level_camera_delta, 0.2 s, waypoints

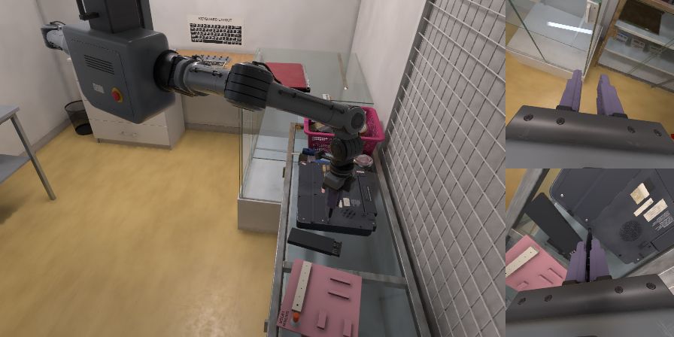R 265 677 724, 0 100 0, 70 0 71, 9. L -383 594 1592, 74 67 3, 4 0 -100, 26. Base. Camera 1758, 1 60 80, 100 -2 0

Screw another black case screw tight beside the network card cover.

R500498500500501500492 L500500500 B500500500
